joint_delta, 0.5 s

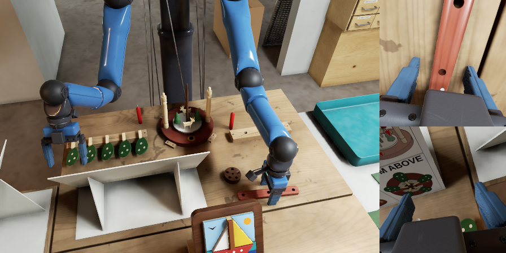R joints 21 28 105 9 -109 -16, 607 -379 999, 43 0 -90, 0 -100 0, 94. L joints 5 49 47 0 -96 88, 694 272 875, 0 0 -100, 100 5 0, 68. Torso joints 652. Base. Camera 1218 -37 1735, -71 6 -71, 8 100 0

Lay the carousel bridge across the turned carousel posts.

L500499501500501500460 B500500500
